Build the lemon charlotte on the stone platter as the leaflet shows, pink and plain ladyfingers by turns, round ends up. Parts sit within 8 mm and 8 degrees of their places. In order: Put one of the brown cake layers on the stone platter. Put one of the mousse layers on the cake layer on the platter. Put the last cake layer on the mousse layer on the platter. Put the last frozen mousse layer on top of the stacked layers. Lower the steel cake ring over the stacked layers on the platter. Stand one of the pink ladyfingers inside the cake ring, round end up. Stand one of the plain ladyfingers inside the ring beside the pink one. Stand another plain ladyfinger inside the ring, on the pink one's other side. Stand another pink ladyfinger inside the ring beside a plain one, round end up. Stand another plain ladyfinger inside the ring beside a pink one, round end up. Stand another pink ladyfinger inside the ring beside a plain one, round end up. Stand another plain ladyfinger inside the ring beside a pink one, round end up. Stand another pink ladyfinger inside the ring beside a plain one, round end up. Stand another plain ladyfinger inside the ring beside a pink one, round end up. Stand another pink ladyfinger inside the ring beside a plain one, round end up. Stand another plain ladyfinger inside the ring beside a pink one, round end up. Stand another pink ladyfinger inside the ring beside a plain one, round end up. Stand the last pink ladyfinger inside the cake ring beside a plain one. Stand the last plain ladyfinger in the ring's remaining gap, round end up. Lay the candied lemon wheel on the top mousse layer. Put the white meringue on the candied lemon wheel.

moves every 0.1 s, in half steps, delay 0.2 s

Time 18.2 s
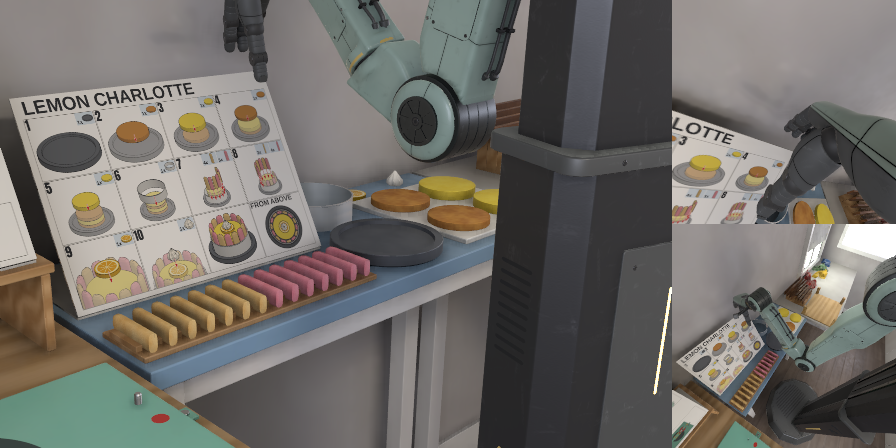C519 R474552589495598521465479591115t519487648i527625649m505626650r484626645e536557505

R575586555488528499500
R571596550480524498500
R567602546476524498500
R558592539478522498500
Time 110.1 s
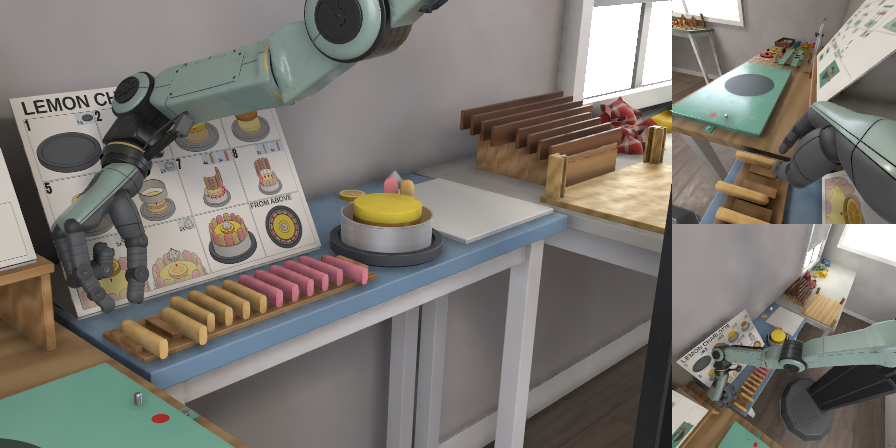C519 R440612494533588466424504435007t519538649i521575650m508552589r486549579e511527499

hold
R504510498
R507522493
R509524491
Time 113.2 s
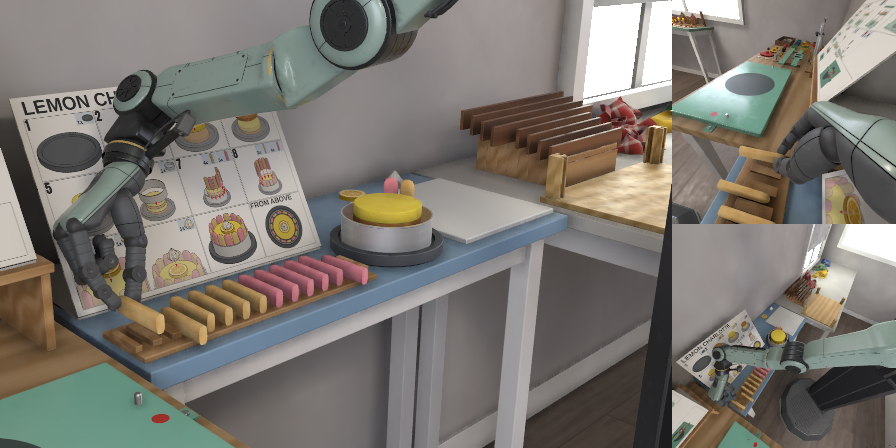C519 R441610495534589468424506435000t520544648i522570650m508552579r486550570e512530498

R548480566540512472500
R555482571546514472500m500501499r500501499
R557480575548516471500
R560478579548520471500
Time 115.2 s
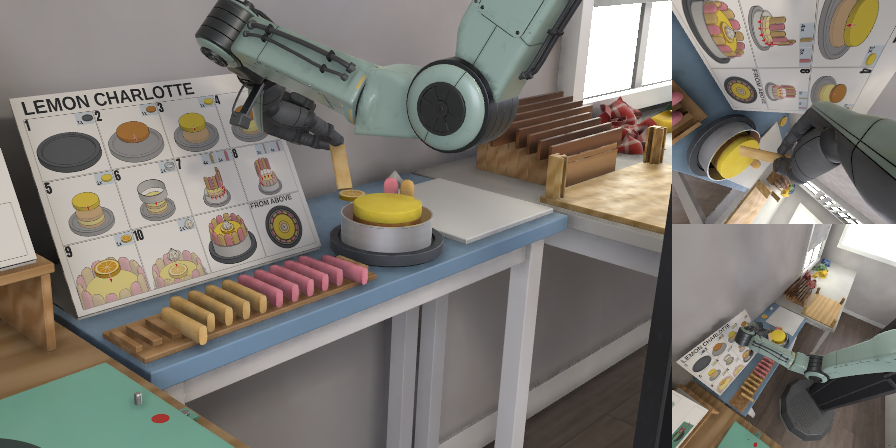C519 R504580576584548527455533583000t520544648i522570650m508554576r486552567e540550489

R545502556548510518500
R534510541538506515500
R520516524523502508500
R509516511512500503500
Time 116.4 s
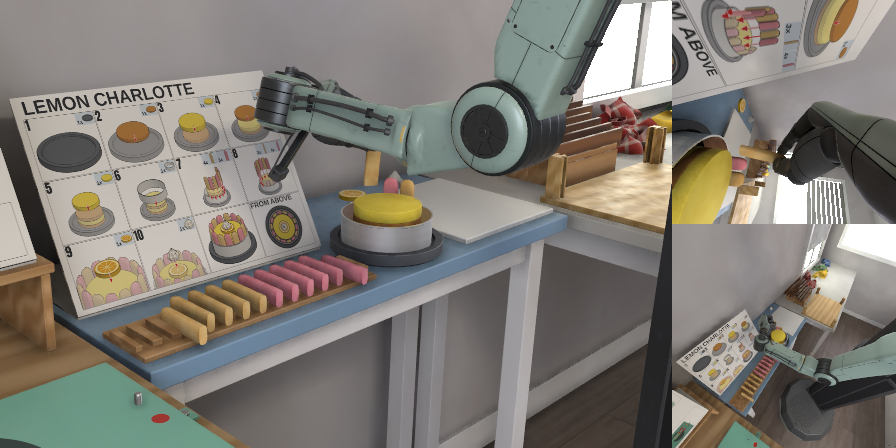C519 R518586593577546543462478590000t521544648i522570650m508554576r486552567e552555484

R502522496
R500522498
R498522504496500500500
R497522508492502499500
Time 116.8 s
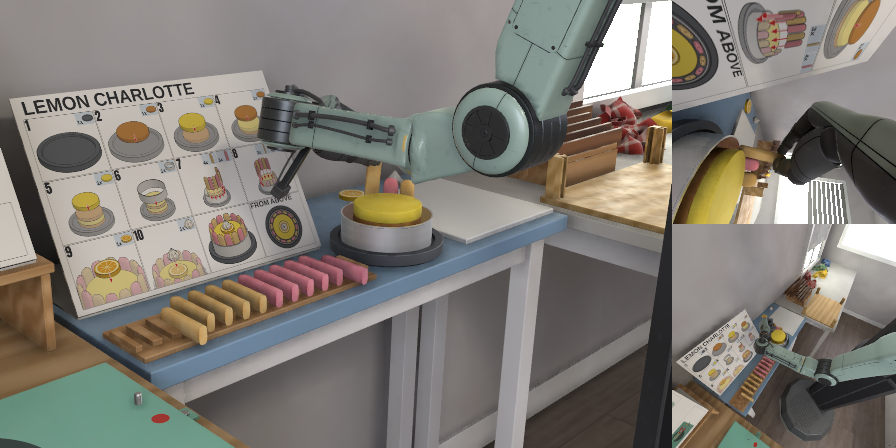C519 R518591592577546544462478590000t521544648i522570650m508554576r486552567e552555484

R497528512490502497500
R499536512487502495500
R501532508490502497500
R500524502494502499500
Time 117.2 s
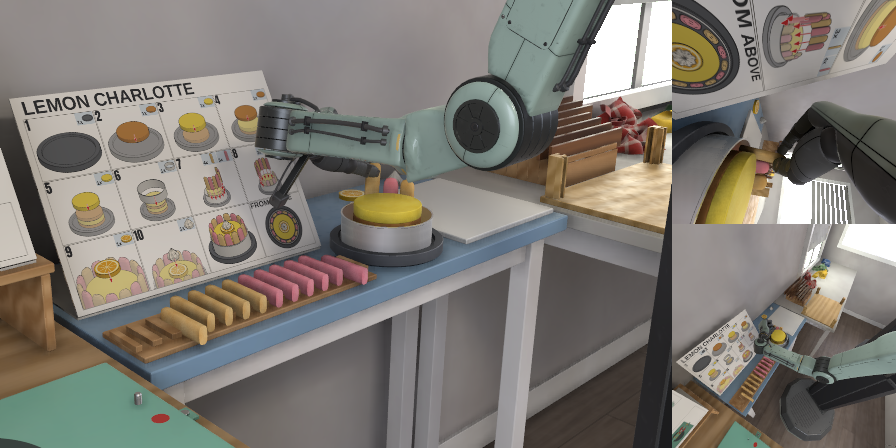C519 R518597594578547541463483591000t521544648i522570650m508554576r486552567e549554487

R500516500
R500510500
hold
R500502498
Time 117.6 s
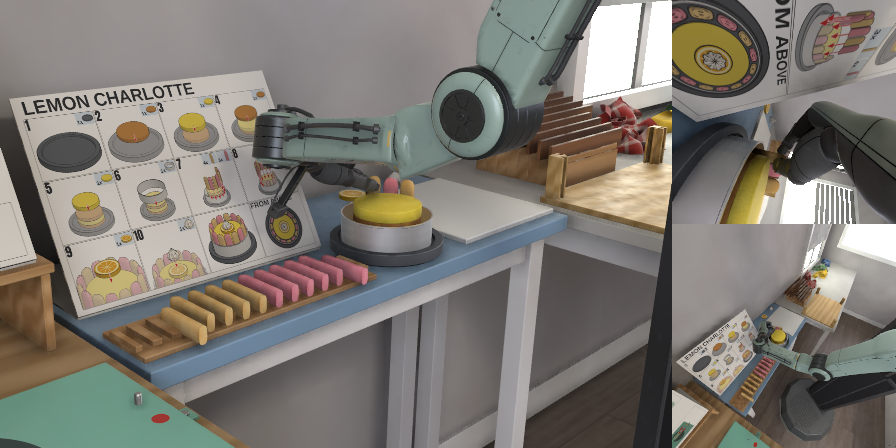C519 R518603595580547537464489593000t521544648i522570650m508554576r486552567e546552490

hold
hold
Rt501506499i500493498
Rt500502499i500498499
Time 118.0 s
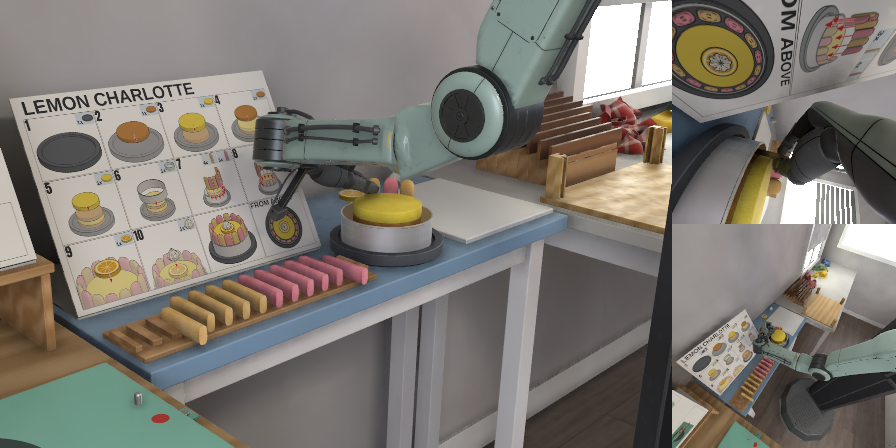C519 R518603595580547537464489593000t521544648i522570650m508554576r486552567e546552490

Rt500500499i501500500
Rt501500500i501501500
Rt500499500i500501500
hold
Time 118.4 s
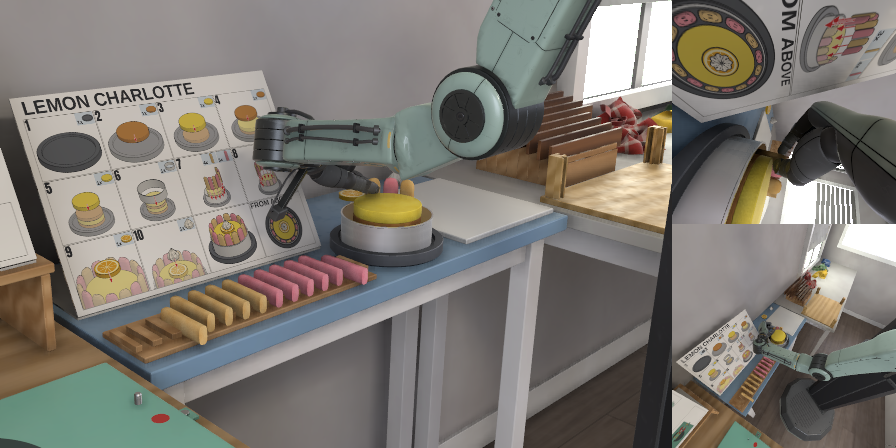C519 R518603595580547537464489593001t520543648i522571650m508554576r486552567e546552490

Rt500497500i499503500
Rt500496500i499504500
Rt500496500m500500502r500499502
Rt500497500r500498506
Rt500497501i500501500m500499508r500497509
R500496502m500499505r500498508
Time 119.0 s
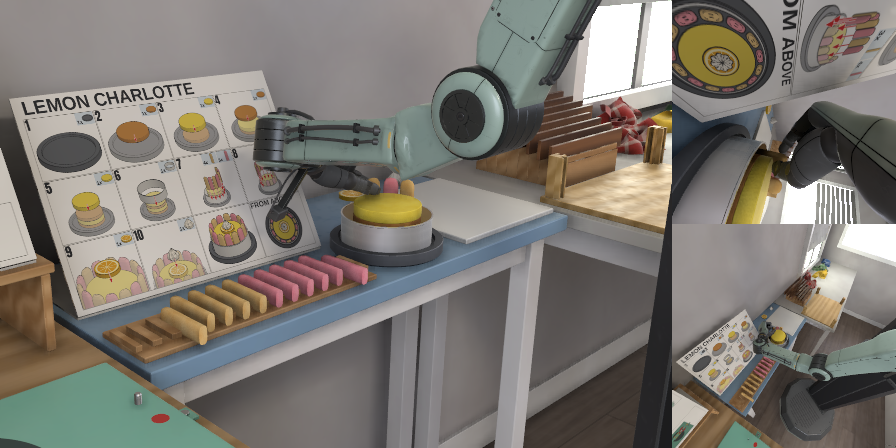C519 R518604595580547537464489593007t520539648i521575650m508554576r486551567e546552490

R500492502m500497506r500499506
R500484500i499501500m500498505
R500474498r500500502
R500464500
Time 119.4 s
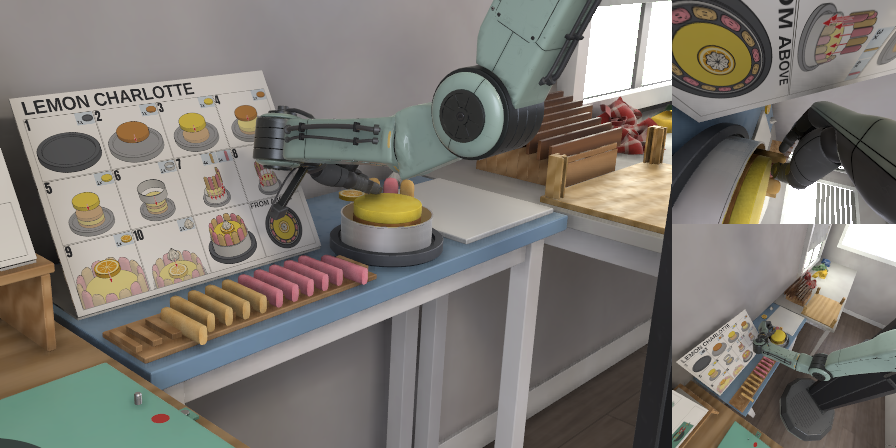C519 R518603595580547537464489593009t520536649i521576650m508552583r486548578e547552490

R498458500498498498500m500501502
R491462495487492495500
R485472487475484492500
R478484482465478487500m499501501
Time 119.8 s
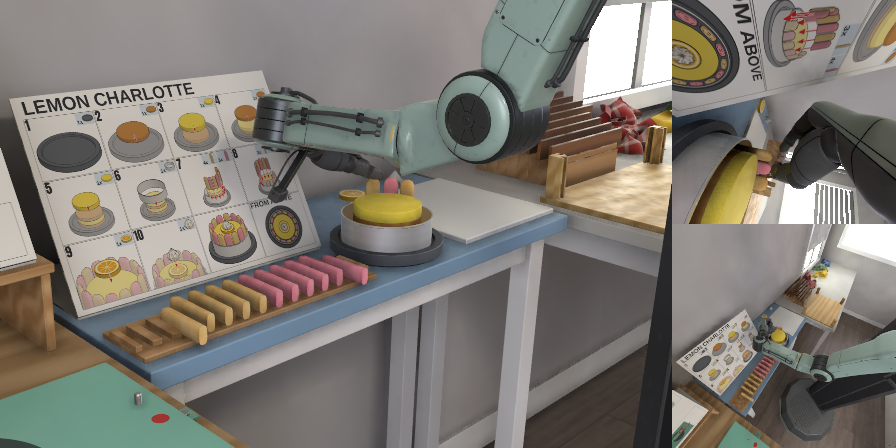C519 R518596595580548537463490592009t520535649i520577650m508551587r486548579e548553489

R474496478458472486500m499501501
R472502477459468488500
R473504474457466488500
R475506472457466490500
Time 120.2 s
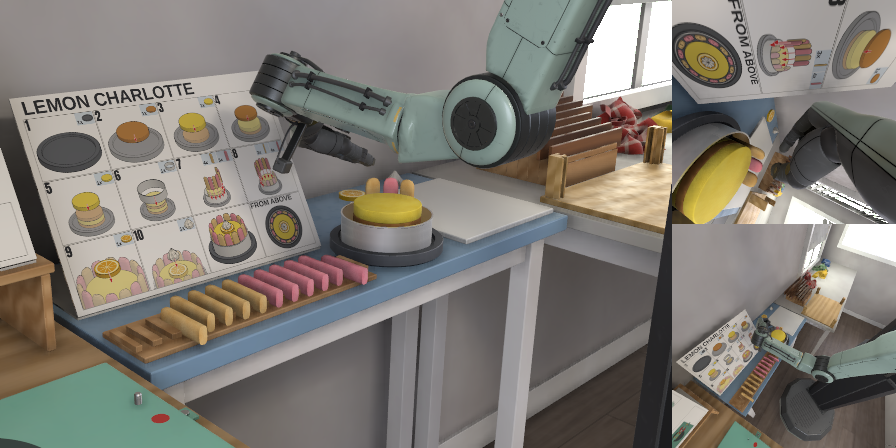C519 R513592591578550538449515584010t520536649i520578650m508552589r486548579e549553488

R477508472459466492500
R479512470459464494500
R479512468457464494500
R481514468457464496500
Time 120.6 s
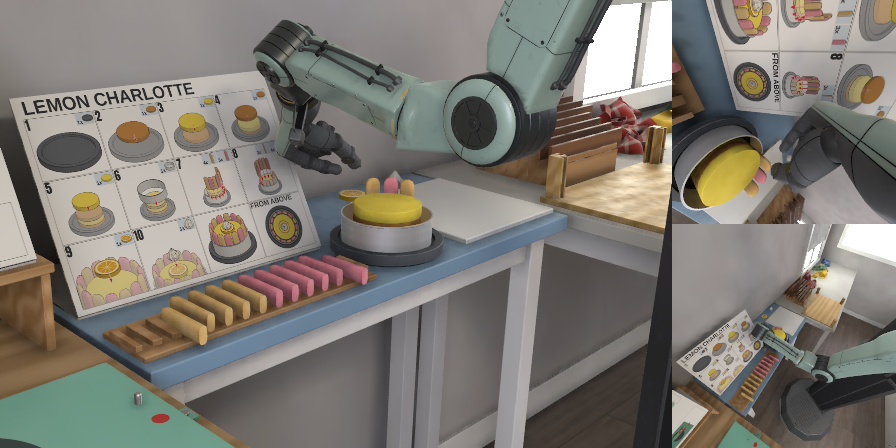C519 R507594585571557541432543559010t520536649i520578650m508552589r486548579e550553488

R481516468458464500500
R481518468458464502500
R481518468456464504500
R485520467456464506500
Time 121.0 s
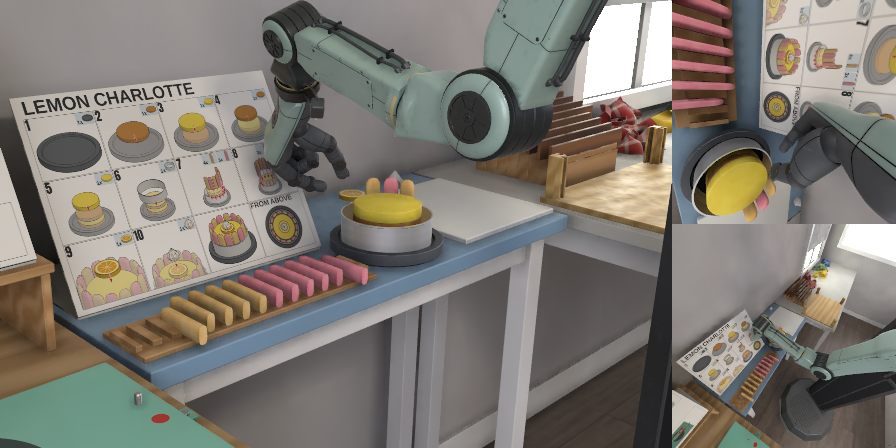C519 R502597578561568541421558521010t520536649i520578650m508552589r486548579e549552491

R483520467457466508500
R483522467455468508500
R483522467455470510500
R485520467453472514500
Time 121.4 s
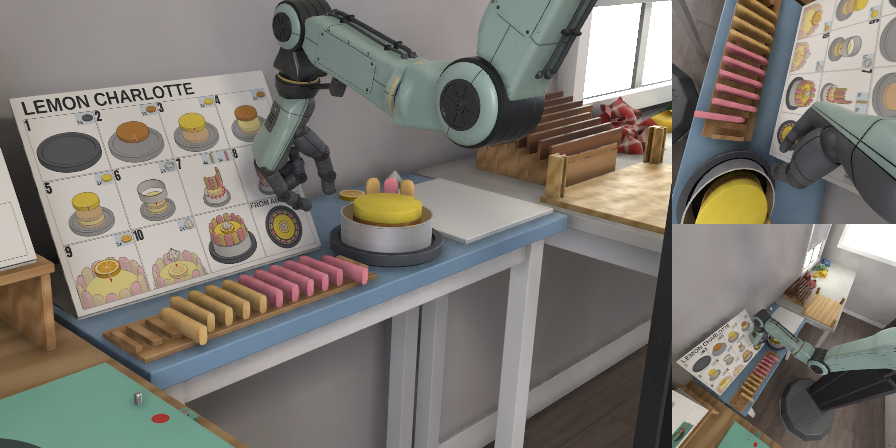C519 R497602570547582533419555480010t520536649i520578650m508552589r486548579e547550497

R485518469451474515500
R487514471453482512500
R489510471453488510500
R491510473457492508500
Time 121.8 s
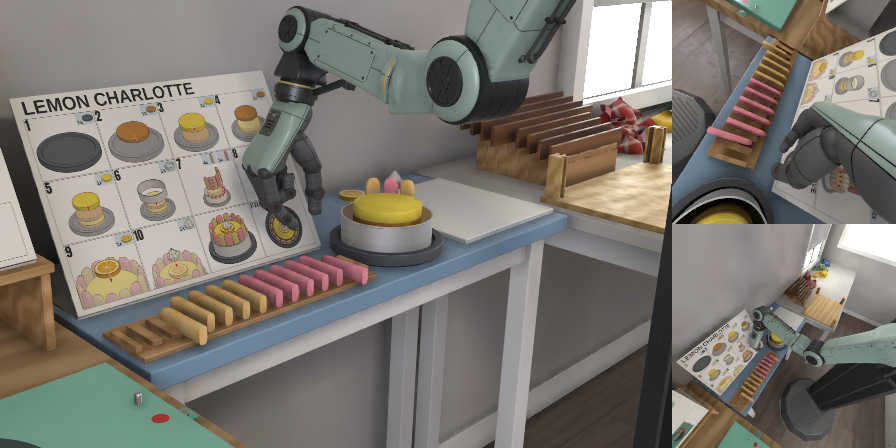C519 R492607562533593513424535446010t520536649i520578650m508552589r486548579e544545507

R494508476464496503500
R496508480468500501500
R497512486478502500500
R499516492488502499500
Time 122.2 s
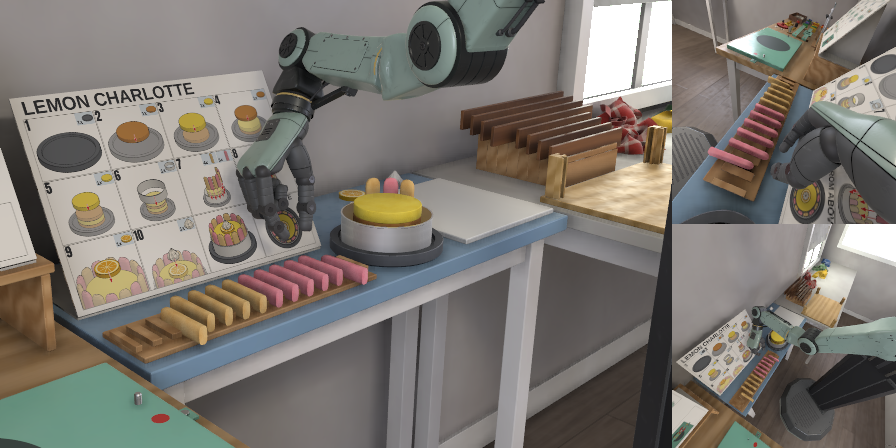C519 R490609555528595485427511433010t520536649i520578650m508552589r486548579e540536518

R501512494
R502504498
R500500500500500500500
R500500500
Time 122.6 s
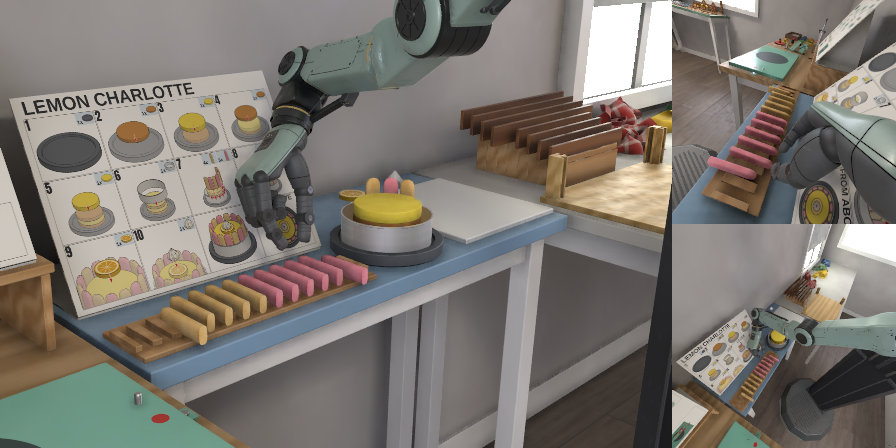C519 R490612553528593474426503432010t520536649i520578650m508552589r486548579e537530524

hold
hold
hold
R500512500500496500500t500498500i500501500
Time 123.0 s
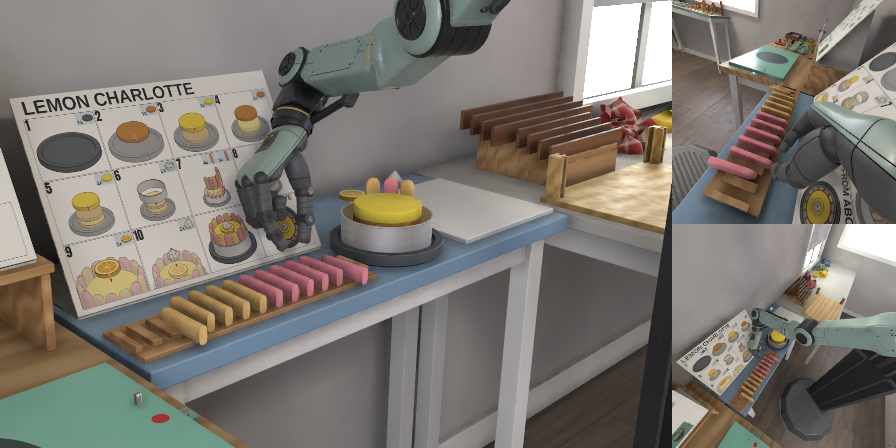C519 R490612552528592474426503432010t520536649i520578650m508552589r486548579e537529524

R498524502502494500500
R496524502502496500500
R498520500
R504512498498498500500
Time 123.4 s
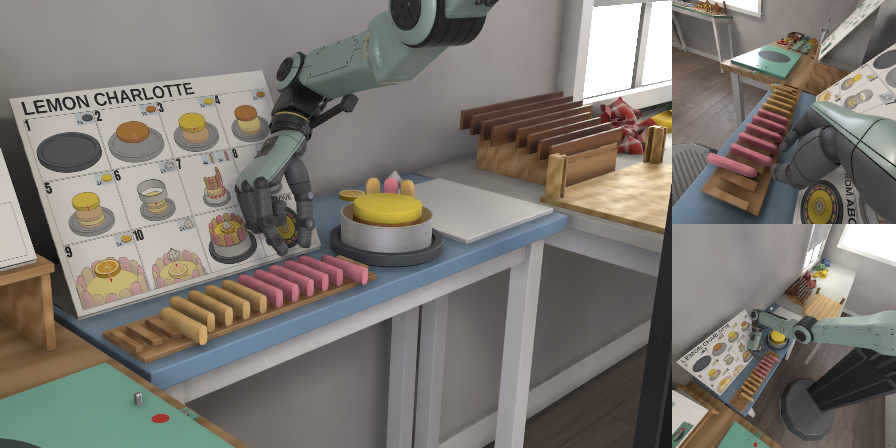C519 R490615553529593475428504431012t520534649i521578650m508552589r486548579e534526527

R507506493498500498500e493484511
R511502489496500496500e504508496
R516504482493500495500e505512493
R513500487495500494500
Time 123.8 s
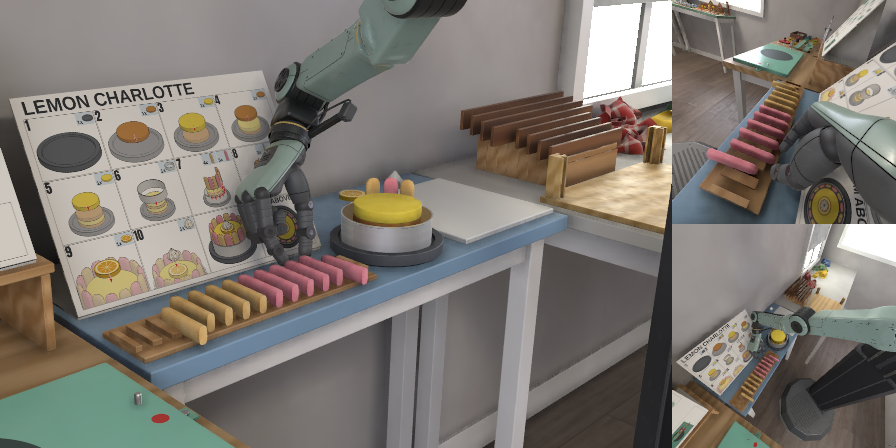C519 R490618552530592475429504430012t520534649i521578650m508552589r486548579e531519531

R509500491498502496500
R508500499498508498500
R507500505500514500500
R503500506500510500500
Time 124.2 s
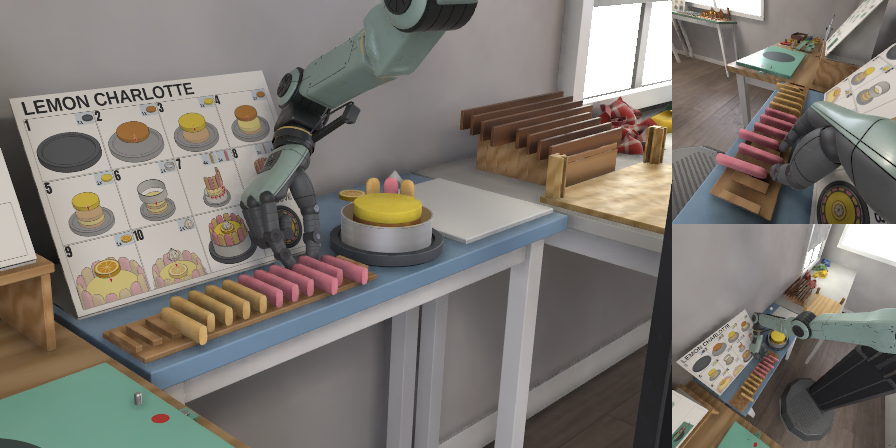C519 R493618549533590471428504430012t520534649i521578650m508552589r486548579e533523529

hold
hold
hold
R502500498
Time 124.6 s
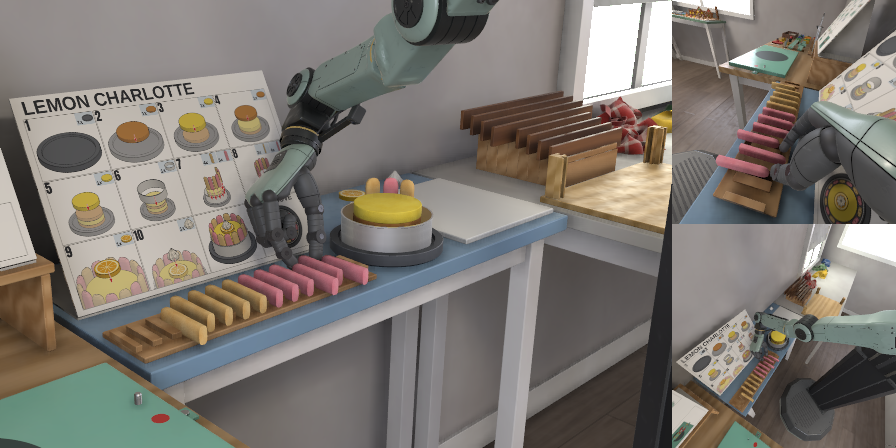C519 R493618550531590469424504435012t520534649i521578650m508552589r486548579e536526528

hold
Rt500504500i500497500
Rt500506500i500495500
Rt500506500
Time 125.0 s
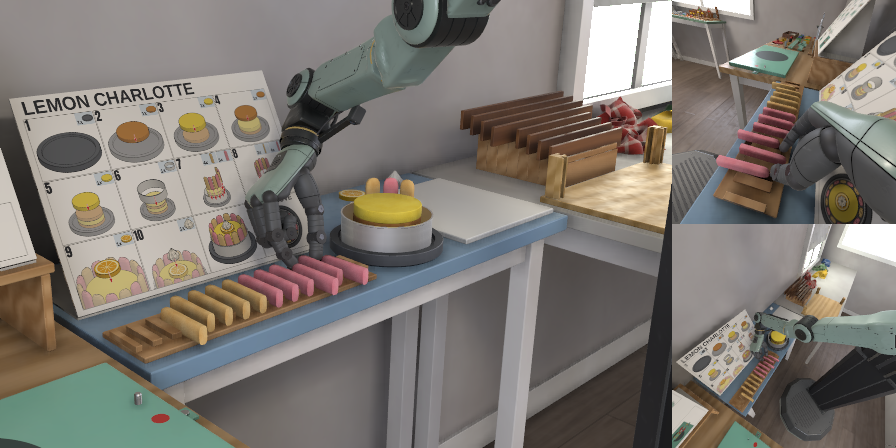C519 R494618550531590469424504435012t520534649i521578650m508552589r486548579e536527527

Rt500505500i501495500
Rt500505500i501495500
Rt500505500i501495500
Rt499505500i500495500
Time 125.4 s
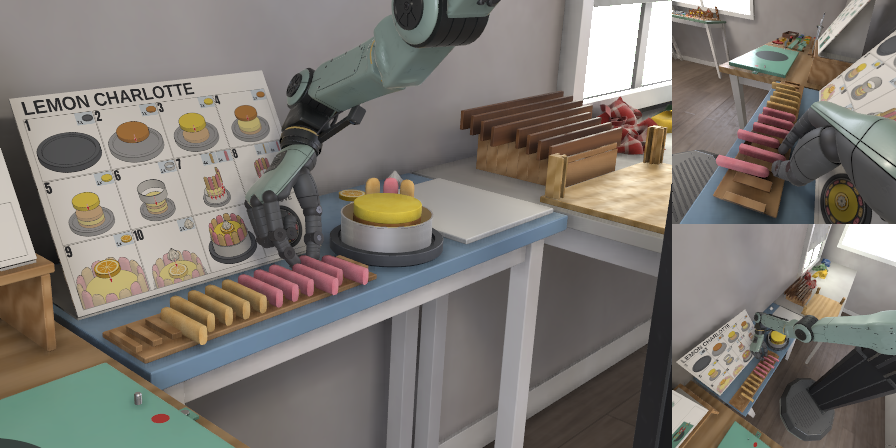C519 R494618550531590469424504435003t520540649i521573650m508552589r486548579e536527527

Rt500503499i500497499
Rt501506497i501494497m500500498r500501498
Rt501510496i501490496m501500496r500500496
R500498500
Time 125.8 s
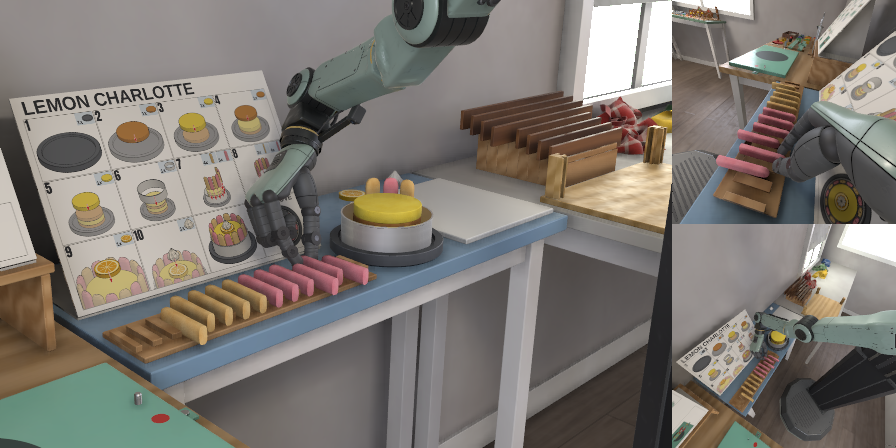C519 R494618550531590469424504435000t519543650i521570651m508552589r486548579e536527527

R500494500m500500496r500500497
R500488500m500500496r500500497
R500482500m500500496r500500497
R502476498m500500496r500501497
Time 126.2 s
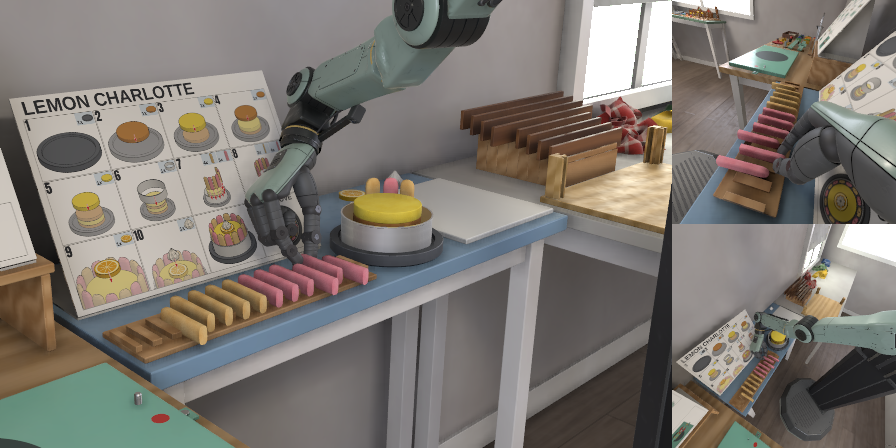C519 R494617550531590469424504435000t520544648i522569650m508552585r486548575e537527527

R502470498m500500496r500501497
R504466504501498508500
R507464511506496522500m500500497r500501497
R513466515509496529500
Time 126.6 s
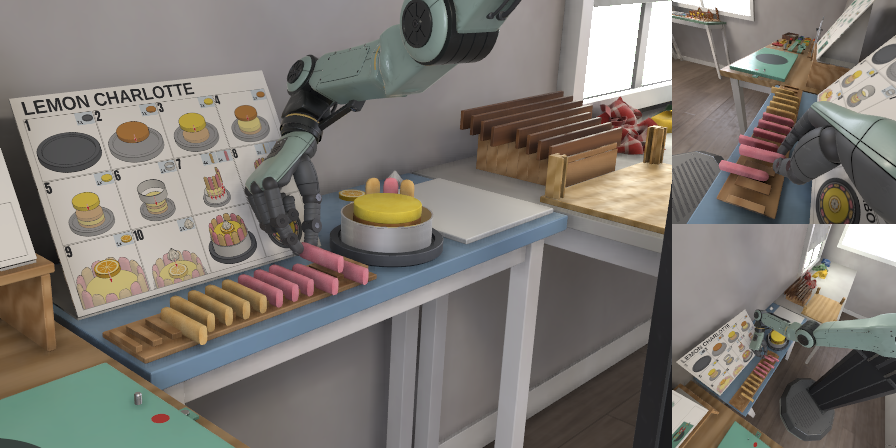C519 R494612550531590469424504435000t519544648i522569650m508553580r486549571e539532523

R520466516511498533500m500501498r500501498
R524468520513502535500
R528468521515504535500
R536460525517508537500
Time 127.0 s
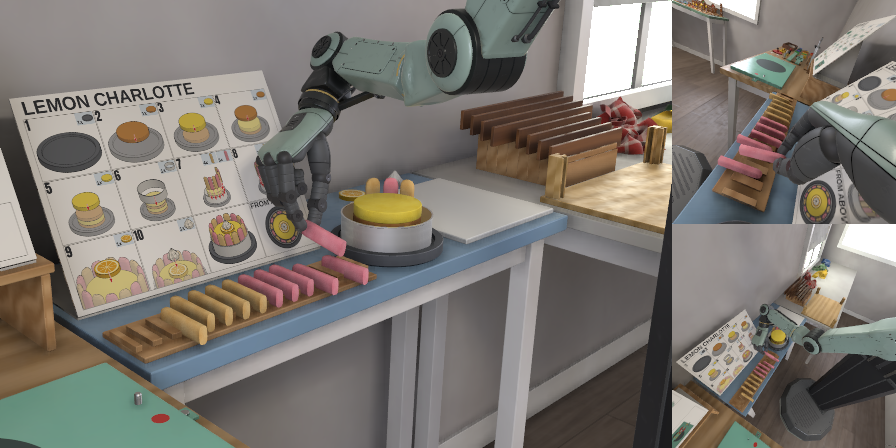C519 R495605553512596477426493433000t519544648i522569650m508553577r486550568e548540516

R545450526520512540500
R553442531526516542500
R561438534530518543500
R568440536534516541500
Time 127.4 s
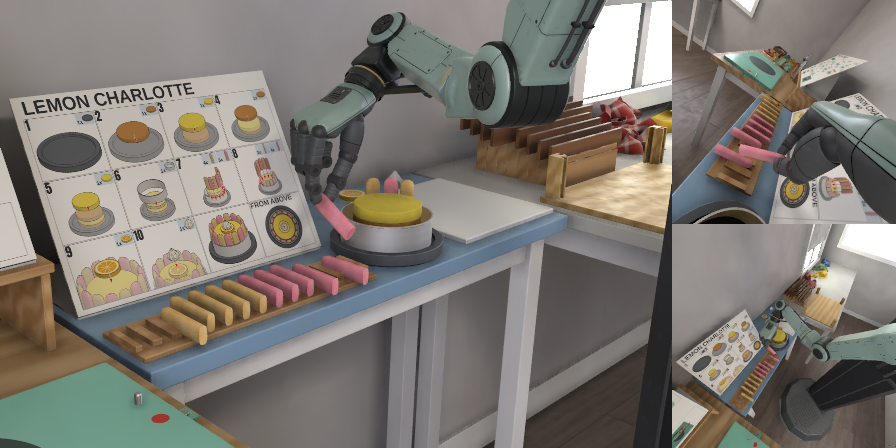C519 R502596559484598491426482436000t519544648i522569650m508554576r486551568e560549508

R570448540540516538500
R570460540545516532500
R570474540551516525500
R568488540554516517500
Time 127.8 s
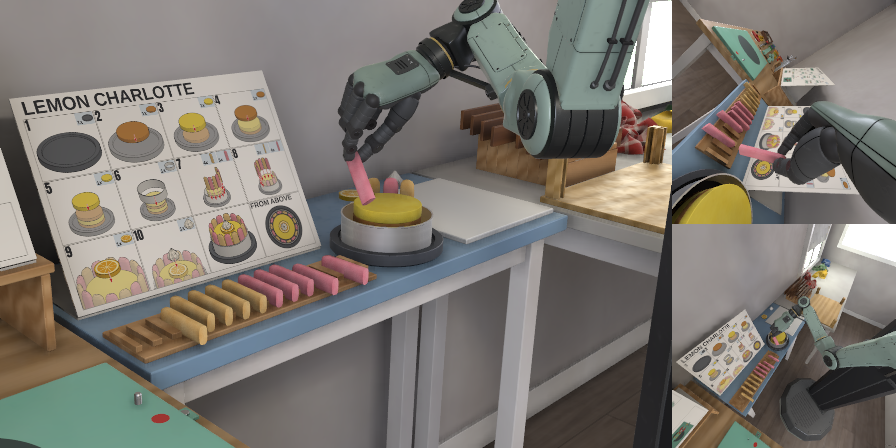C519 R515582568455587520424475440000t519544648i522569650m508554576r486551568e572555496

R566498540553518511500
R562506538553518507500
R559514535551520503500
R545518526538518502500
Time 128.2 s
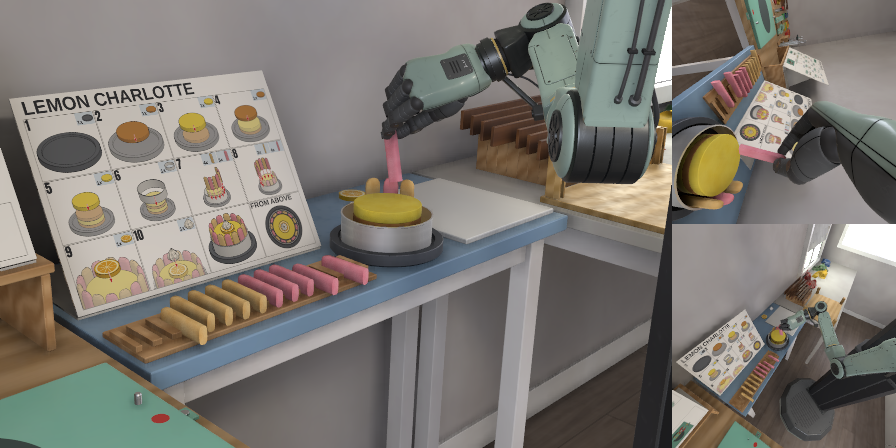C519 R530577578449565556420487441000t519544648i522569650m508554576r486551568e578558484

R528522516524512502500
R515518509514506499500
hold
R500502502500502500500
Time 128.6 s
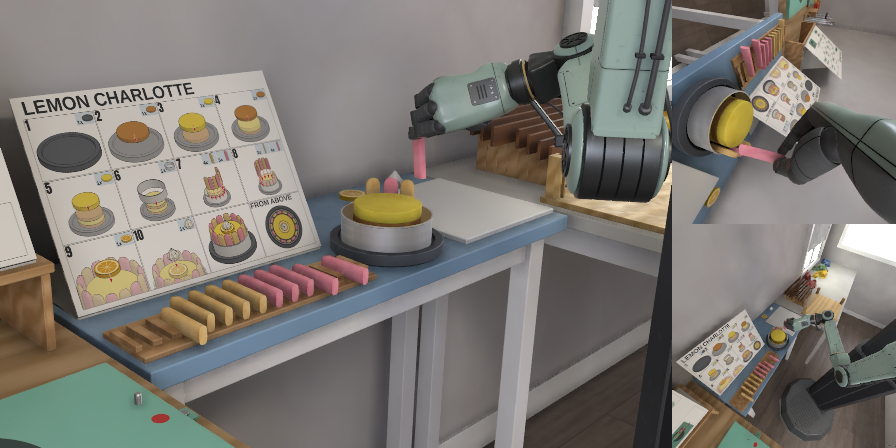C519 R540580585455545577414501449000t519544648i522569650m508554576r486551568e578560474

hold
hold
hold
R502514500498500500500
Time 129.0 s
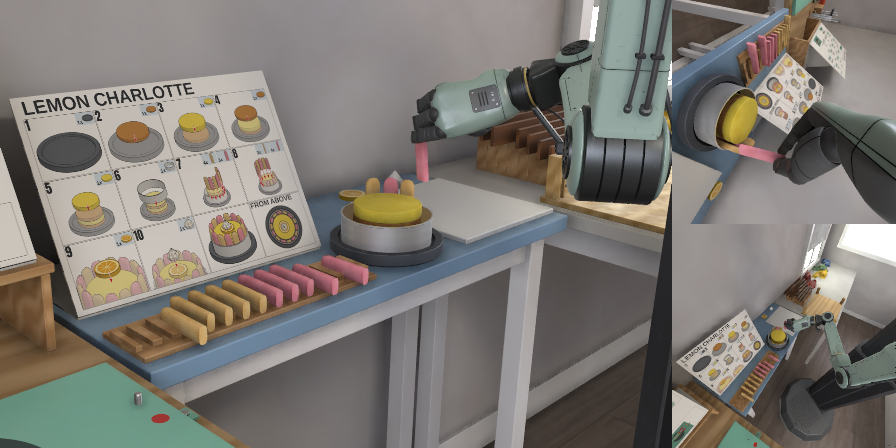C519 R540581585456543579413502450000t519544648i522569650m508554576r486551568e578560473

R502530500496500502500
R502534502496500502500
R502532500
R498528498
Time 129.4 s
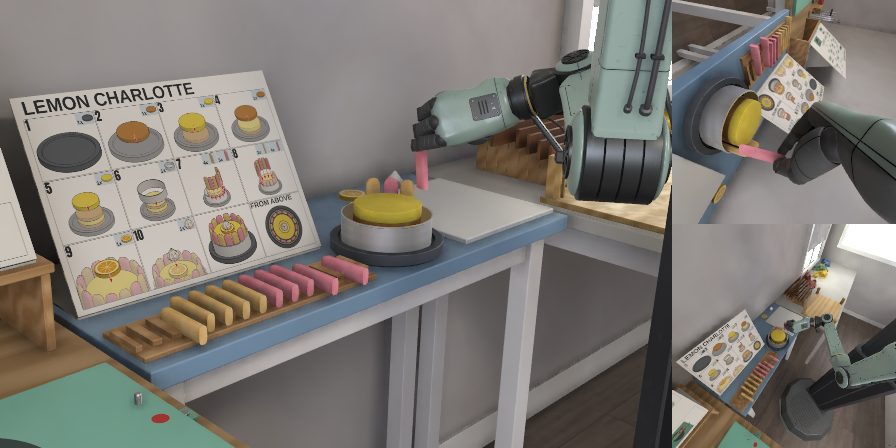C519 R541585585455544578413500450000t519544648i522569650m508554576r486551568e578560473

R496522496
R496520496
R500522500
R504522504498498502500
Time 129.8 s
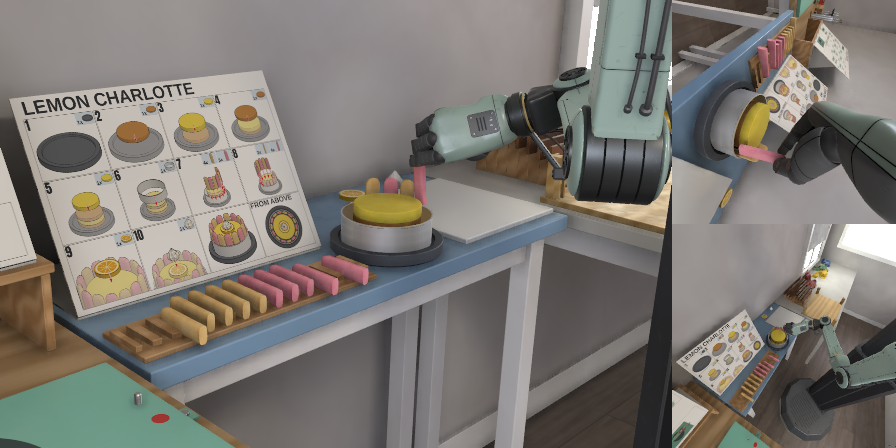C519 R540591585456545578413500450000t519544648i522569650m508554576r486551568e578560473

R507522507497498506500
R507530509495496509500
R507536509493496509500
R507530507495498509500
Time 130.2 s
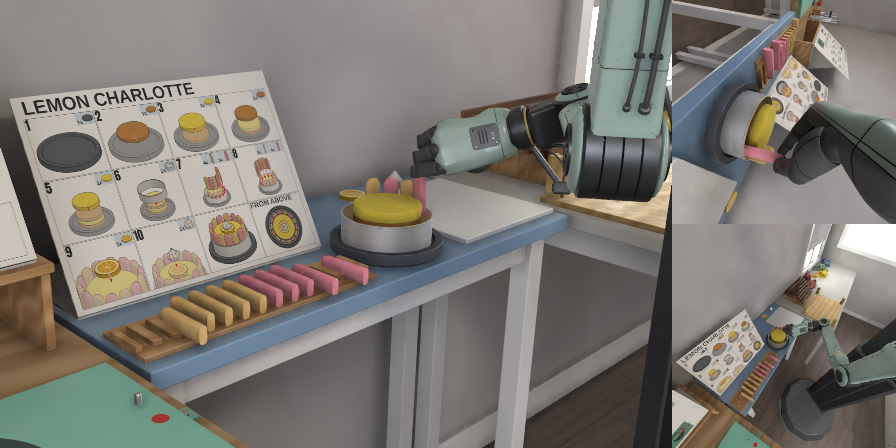C519 R541596586453544576414497449000t519544648i522569650m508554576r486551568e579560475

R504524504497498506500
R502518500
R500512500
hold
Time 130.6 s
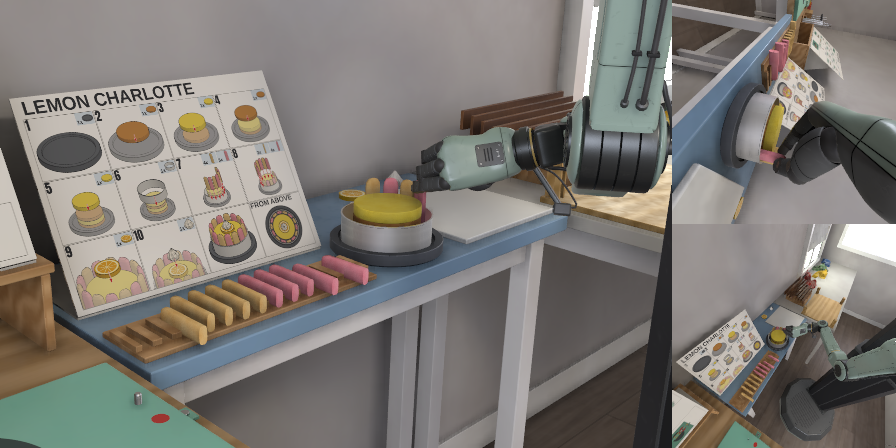C519 R542602587449544574416490447000t519544648i522569650m508554576r486551568e580559481

hold
hold
Rt501505499i501496499
Rt501500500i500499500
Rt500499500i500501500
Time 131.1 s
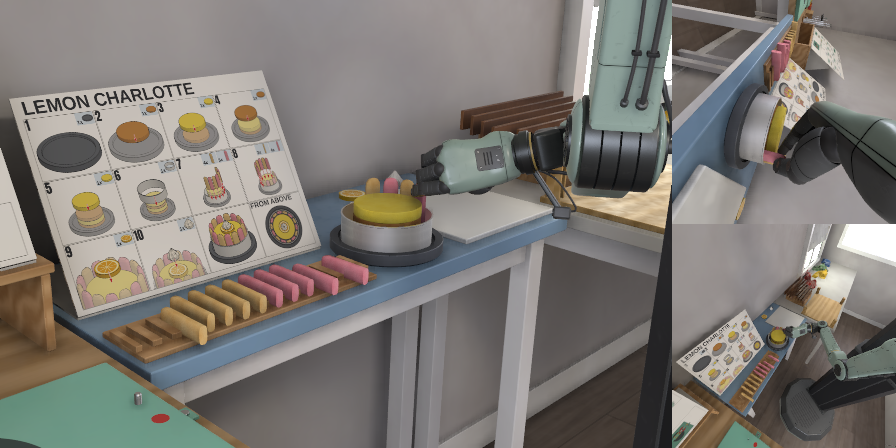C519 R542604587449544574416490447000t519544648i522569650m508554576r486551568e580559481

hold
Rt500499500i500501500
Ri500501500
Rt500497500i500503500
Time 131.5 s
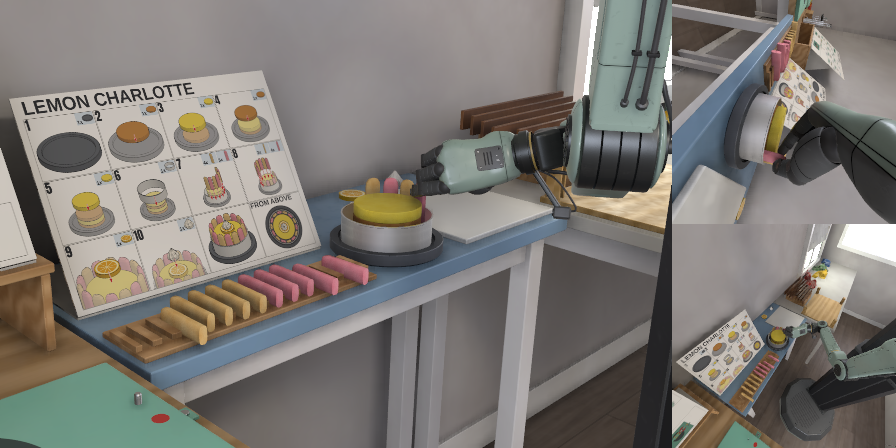C519 R542604587449544574416490447002t519541649i522571650m508554576r486551568e580559481

Rt500498500
Rt500498500i499501500m500500502r500499503
Ri499501500m500499506r500499506
Rt500499500m500499505r500499506
R500496500m500499508r500499507
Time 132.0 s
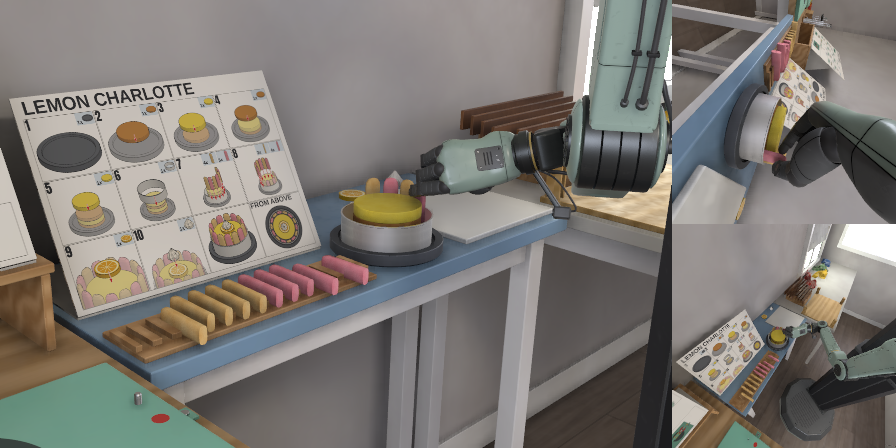C519 R542604587449544574416490447005t519539649i521574650m508553577r486550570e580559481

R500488500r500499506
R500480500m499500506
R500470500
R500460500m500501503r500500501
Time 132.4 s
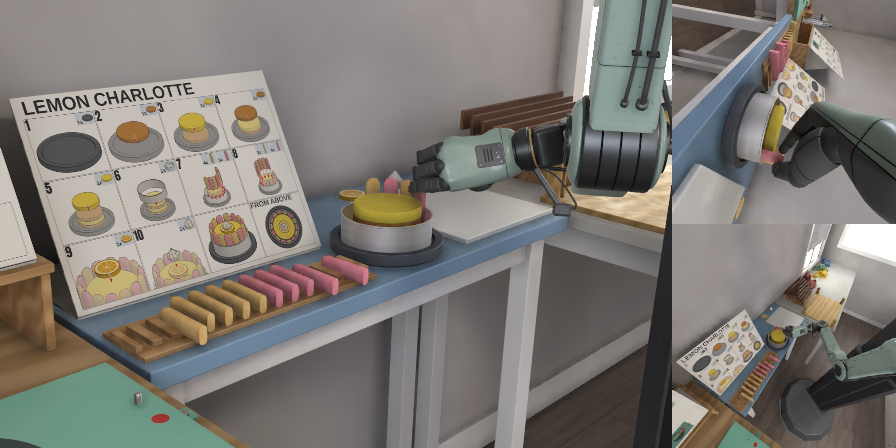C519 R542602587449544574415490447005t519538649i521574650m508552586r486548578e580559481

R487458489496498498500
R461464471487492493500m500500501
R434476456479488488500
R414490442470486485500
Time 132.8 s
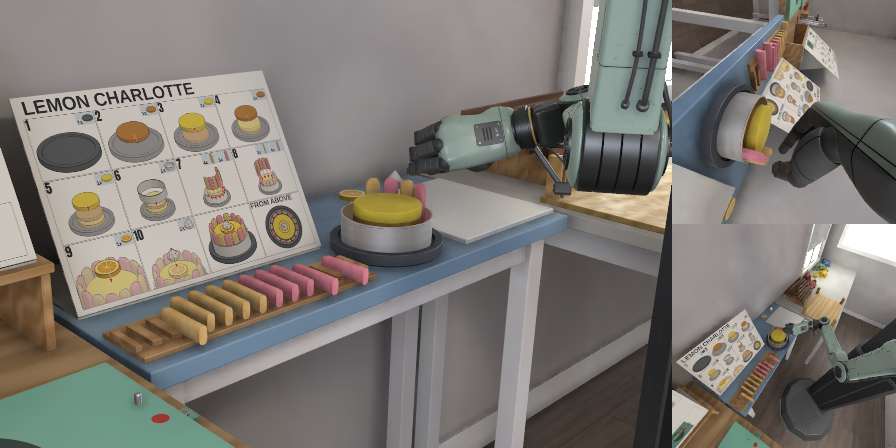C519 R540594585449547572416490447006t519538649i521574650m508553590r486548580e580559479

R405498435468484483500
R405502433466484481500
R405506433466486479500
R405510433466488479500
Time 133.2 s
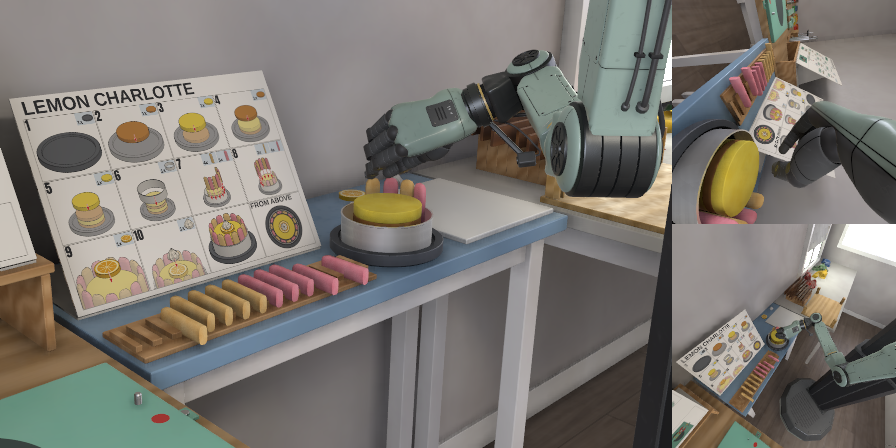C519 R521593572450568554420488441006t519538649i521574650m508552590r486548580e576559477

R405514431464490477500
R405516431464492475500
R405518431465492473500
R405520429465492471500
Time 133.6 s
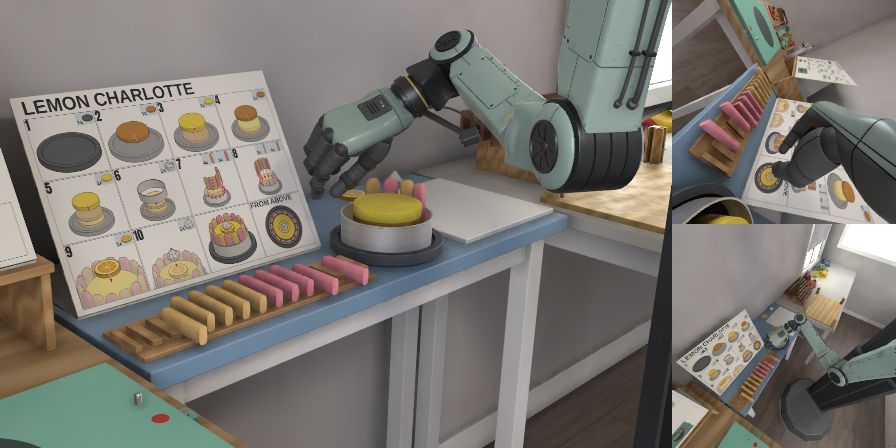C519 R500596556461587530422486438006t519538649i521574650m508552590r486548580e572559480

R407520430465494469500
R409520432469496469500
R411518434471496469500
R413518434471494467500
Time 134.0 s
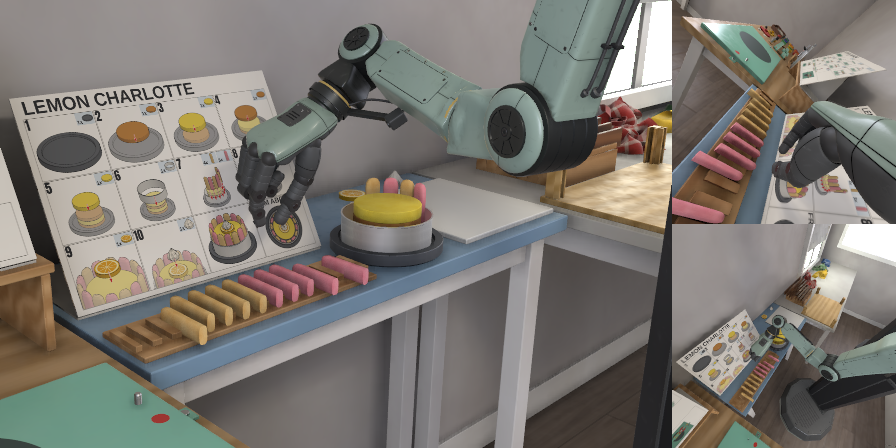C519 R481601540482598505422488439006t519538649i521574650m508552590r486548580e561556488

R420518439475494468500
R431516448479496472500
R437516454481498474500
R446516461484498477500
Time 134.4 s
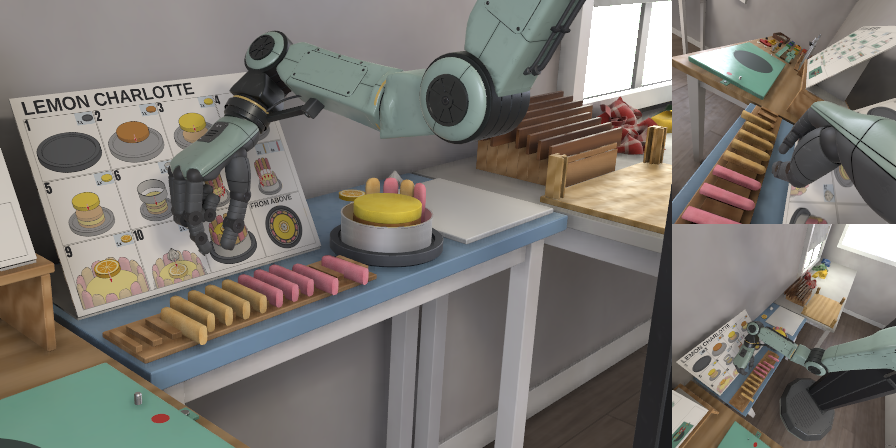C519 R464605525507599485422496437006t519538649i521574650m508552590r486548580e544549496

R455514466488496483500
R465516473491498487500
R478520484495500490500
R491520493498500496500
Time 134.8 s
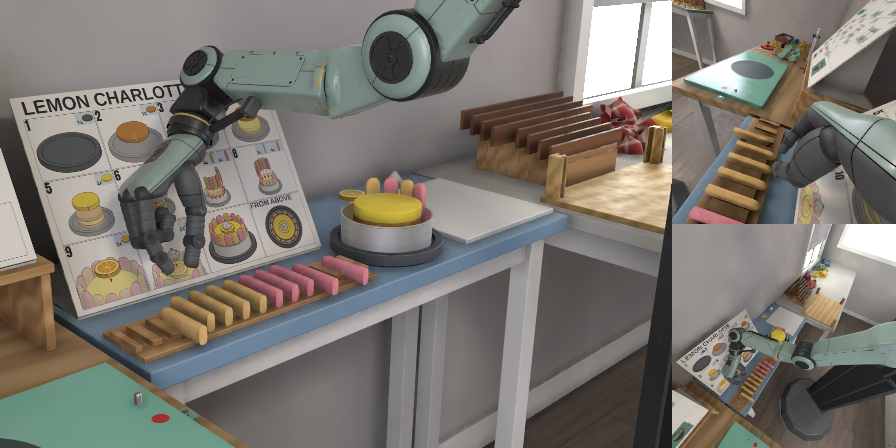C519 R453609517524594475424502435006t519538649i521574650m508552590r486548580e527538502

R498510496
hold
hold
R500512502502500502500t500499500i500501500
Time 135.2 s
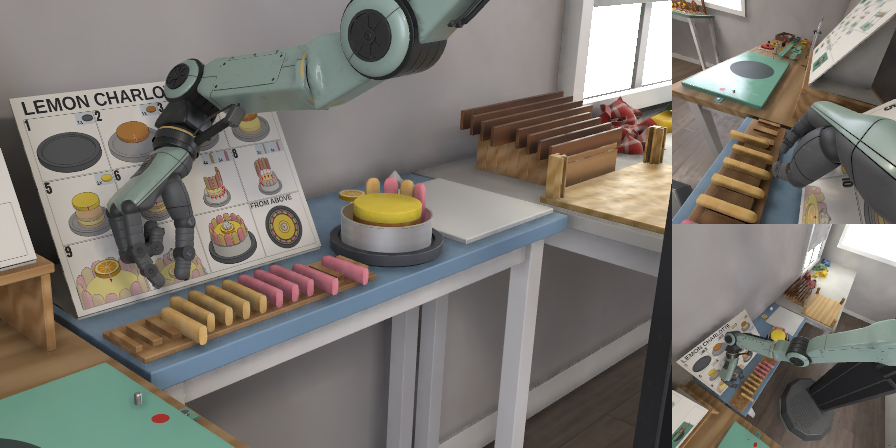C519 R451612515527592473424503435006t519538649i521574650m508552590r486548580e521533505

R498524502t500496500i499504500
R498526502t500496500
R500520500
R502512498500500498500i500501500
